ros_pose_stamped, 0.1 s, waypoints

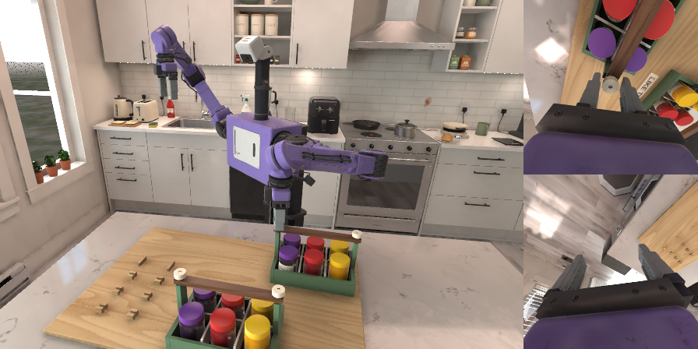R 386 -174 1402, 0 0 -100, 0 100 0, 94. L 321 451 1093, 0 0 -100, 59 81 0, 37. Base. Camera 867 1063 1564, -57 -74 -36, -79 61 2
right_pose: {position: {x: 0.3860, y: -0.1742, z: 1.4024}, orientation: {x: -0.001, y: 1.000, z: 0.000, w: 0.001}}
right_gripper: {position: 0.0940}
left_pose: {position: {x: 0.3214, y: 0.4505, z: 1.0933}, orientation: {x: 0.308, y: 0.951, z: 0.000, w: 0.000}}
left_gripper: {position: 0.0367}
base: {forward: 0.0000, left: 0.0000, turn_left: 0.000}

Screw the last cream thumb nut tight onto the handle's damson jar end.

right_pose: {position: {x: 0.3862, y: -0.1744, z: 1.4022}, orientation: {x: -0.001, y: 1.000, z: 0.000, w: 0.001}}
left_pose: {position: {x: 0.3212, y: 0.4500, z: 1.0940}, orientation: {x: 0.047, y: 0.999, z: 0.000, w: 0.000}}
base: {forward: 0.0001, left: 0.0000, turn_left: 0.000}
